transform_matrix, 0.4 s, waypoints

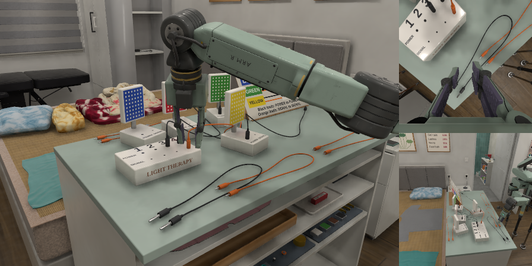R 606 501 1000, 16 -17 -97, -72 -70 0, 29. Base. Camera 51 897 1272, 74 -57 -36, -61 -80 1
matrix: 0.680 -0.716 0.158 0.606 -0.697 -0.698 -0.166 0.501 0.229 0.003 -0.973 1.000; gripper: 0.029
base: 0.000 0.000 0.000

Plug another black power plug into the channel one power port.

matrix: 0.361 -0.933 0.003 0.573 -0.933 -0.361 -0.013 0.584 0.013 0.002 -1.000 0.967
